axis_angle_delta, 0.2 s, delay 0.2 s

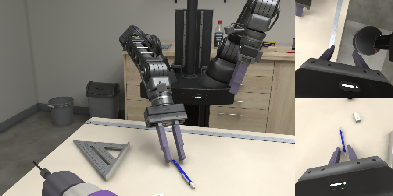R 813 57 920, 60 35 -72, 50 -87 0, 28. L 527 205 1046, 0 -26 -97, -100 0 0, 70. Camera 1526 161 1318, -92 -23 -31, -24 97 0

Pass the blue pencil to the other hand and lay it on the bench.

right position: -3.5 -1.4 5.7; rotation: 0.18 -0.81 -0.55 0.1; gripper: 6.6
left position: 0.0 0.0 0.0
